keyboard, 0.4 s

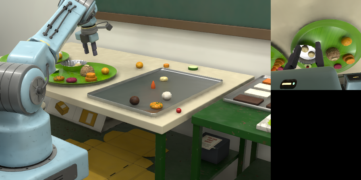R -174 360 1570, 14 98 16, 74 0 -68, 42. Camera 435, 0 32 95, 100 0 0

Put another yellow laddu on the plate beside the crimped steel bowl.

> d94 r3 w2 i5 q1 l4
